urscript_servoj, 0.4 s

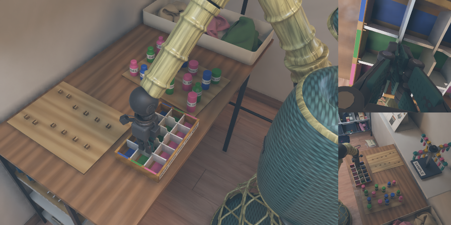R joints 147 -5 35 114 -24 -39 67, 587 92 876, 0 -1 -100, -25 -97 1, 3. Torso joints 498. Camera 362 663 1726, 17 -65 -74, -96 -29 3
servoj([2.5629, -0.0891, 0.6168, 1.9839, -0.4247, -0.6790, 1.1610])
rq_move(248)
set_torso([0.498])

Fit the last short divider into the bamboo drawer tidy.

servoj([2.5518, -0.1018, 0.6086, 1.9875, -0.4274, -0.6565, 1.1638])
rq_move(254)
